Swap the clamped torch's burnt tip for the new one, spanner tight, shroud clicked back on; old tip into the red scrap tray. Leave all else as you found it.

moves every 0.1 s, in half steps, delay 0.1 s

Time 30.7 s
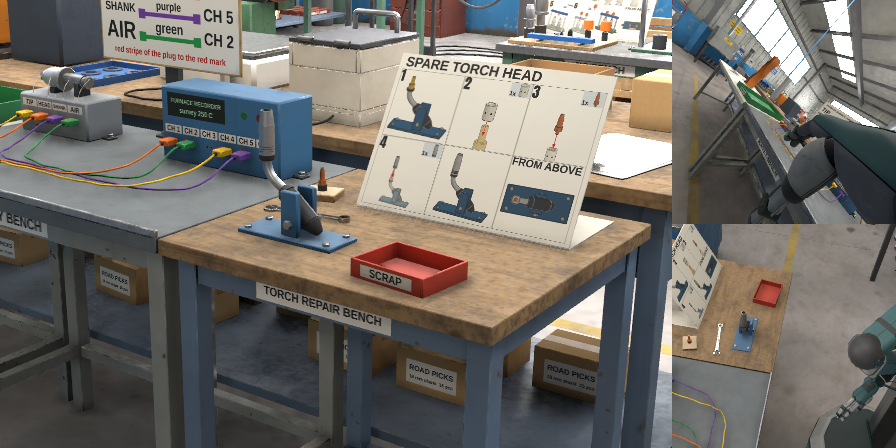C518 R341610652487588546485453587096t515488623i521606624m504606625e342514665

hold
R500504500
R500516500e500516500
R500532500e500532500
R500546500e500546500
R500554500e500552497
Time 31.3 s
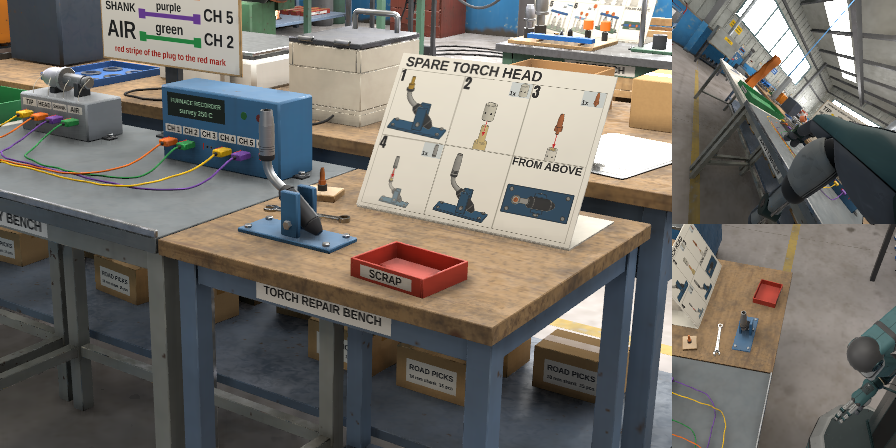C518 R340617652487588546485453587096t515488623i521606624m504606625e342520665

R500548500e502546499
R500540500e500540500
R500540500e500540500
R500540500e500540500
R502538499e500540500
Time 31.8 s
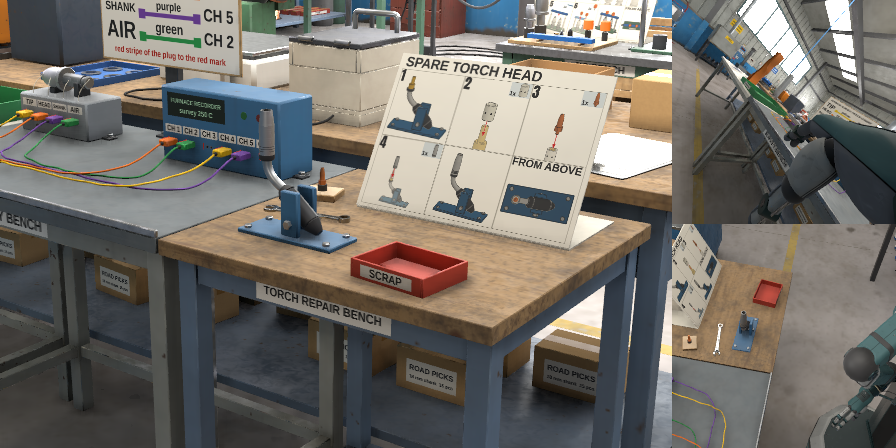C518 R340628652487588546485453587096t515488623i521606624m504606625e342532665

R502540499e500542500
R500538500e500540500
R500528500e500532503
R500512500
hold
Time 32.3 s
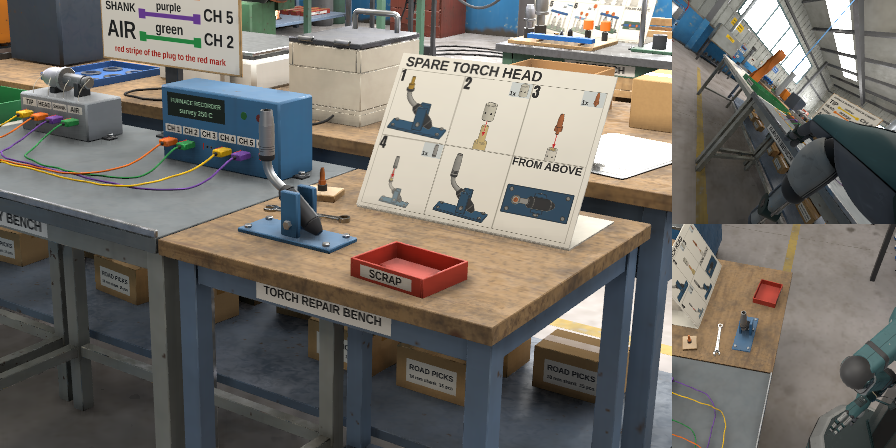C518 R341636652487588546485453587096t515488623i521606624m504606625e342540665

R500500500
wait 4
Ri501500500m501500500
Ri502500500m502500500
Ri502500500
hold
hold
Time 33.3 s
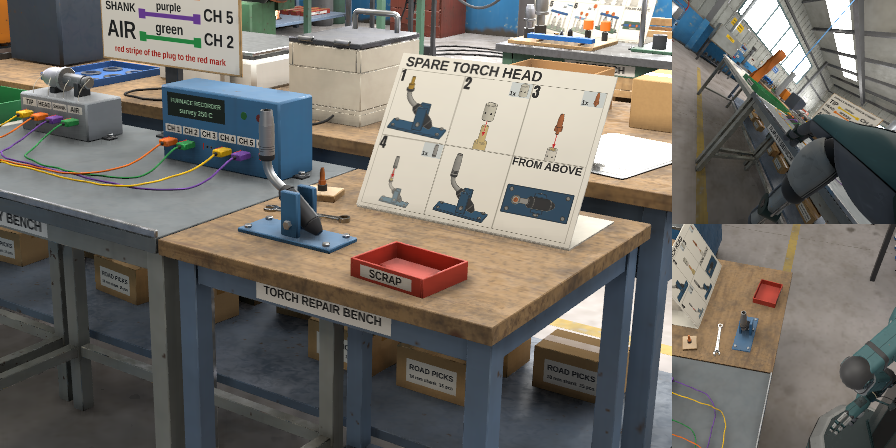C518 R340636652487588546485453587096t515488623i523606624m506606625e342540665

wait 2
R512496503499506498500t500505501i500493501m500494500
R529488508497512500500t500511501i500485501m500488500
R553478517494522499500t500514501i501486501m500488500
R575468526492532499500t500513500i501489500m500488500
R590464530489536498500t500512500i500489500m500488500
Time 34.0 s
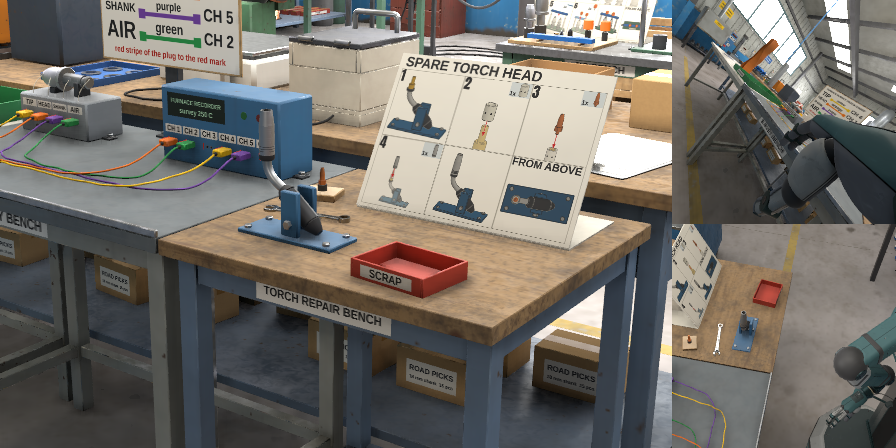C518 R351632656494590544497456590074t515502624i524589626m506593625e354533668

R597462532489538498500t500512500i500489500m500488500
R600460532490536500500t500506500i500500499
R600458532490534500500t500510499i500497499
R600460532490532500500t500502500i500496500m501496500
R601460531490530500500t500499500i500498500m501499500
